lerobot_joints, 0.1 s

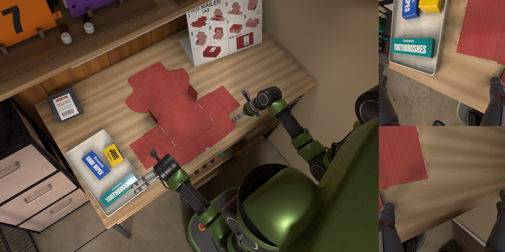R joints 6 -14 106 16 -79 80, 432 -285 867, 24 -44 -87, -10 -90 43, 126, tips 0 -96 133, 12 102 129, -12 102 129. L joints 6 -15 107 16 -79 82, 425 285 867, 23 44 -87, 12 -90 -42, 126, tips 0 97 132, 12 -102 129, -12 -102 129. Torso joints 745. Base. Camera 122 432 2094, 30 -31 -90, -59 -80 8
{"right_j1.pos": 5.8, "right_j2.pos": -13.7, "right_j3.pos": 106.2, "right_j4.pos": 15.8, "right_j5.pos": -79.4, "right_j6.pos": 80.4, "right_grip.pos": 100, "right_thumb_x.pos": 0.0, "right_thumb_y.pos": -96.4, "right_thumb_z.pos": 132.7, "right_index_x.pos": 11.5, "right_index_y.pos": 101.9, "right_index_z.pos": 128.8, "right_middle_x.pos": -11.5, "right_middle_y.pos": 101.9, "right_middle_z.pos": 128.8, "left_j1.pos": 5.9, "left_j2.pos": -14.6, "left_j3.pos": 107.1, "left_j4.pos": 15.5, "left_j5.pos": -79.1, "left_j6.pos": 81.8, "left_grip.pos": 100, "left_thumb_x.pos": 0.0, "left_thumb_y.pos": 97.1, "left_thumb_z.pos": 131.9, "left_index_x.pos": 11.5, "left_index_y.pos": -101.9, "left_index_z.pos": 128.8, "left_middle_x.pos": -11.5, "left_middle_y.pos": -101.9, "left_middle_z.pos": 128.8, "t1.pos": 745.1, "forward.pos": 0.0, "left.pos": 0.0, "turn_left.pos": 0.0}

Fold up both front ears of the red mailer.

{"right_j1.pos": 4.8, "right_j2.pos": -14.1, "right_j3.pos": 109.9, "right_j4.pos": 15.9, "right_j5.pos": -82.2, "right_j6.pos": 82.3, "right_grip.pos": 100, "right_thumb_x.pos": 0.0, "right_thumb_y.pos": -108.4, "right_thumb_z.pos": 121.7, "right_index_x.pos": 11.5, "right_index_y.pos": 101.9, "right_index_z.pos": 128.3, "right_middle_x.pos": -11.5, "right_middle_y.pos": 101.9, "right_middle_z.pos": 128.4, "left_j1.pos": 4.9, "left_j2.pos": -14.9, "left_j3.pos": 110.7, "left_j4.pos": 15.8, "left_j5.pos": -81.9, "left_j6.pos": 83.6, "left_grip.pos": 100, "left_thumb_x.pos": 0.0, "left_thumb_y.pos": 107.1, "left_thumb_z.pos": 122.9, "left_index_x.pos": 11.5, "left_index_y.pos": -102.5, "left_index_z.pos": 128.7, "left_middle_x.pos": -11.5, "left_middle_y.pos": -102.5, "left_middle_z.pos": 128.7, "t1.pos": 745.2, "forward.pos": 0.0, "left.pos": 0.0, "turn_left.pos": 0.0}
